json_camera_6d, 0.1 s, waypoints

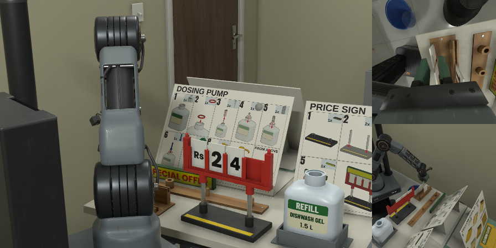R -207 116 1546, -22 88 41, 52 -26 82, 22. Camera 663, -2 -96 -29
{"arm": {"position": [-0.207, 0.116, 1.546], "rotation": [-0.828, -0.395, 0.399, 0.516, -0.255, 0.818], "gripper": 0.022}}

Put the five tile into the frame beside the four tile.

{"arm": {"position": [-0.206, 0.116, 1.545], "rotation": [-0.827, -0.396, 0.399, 0.517, -0.256, 0.817], "gripper": 0.022}}
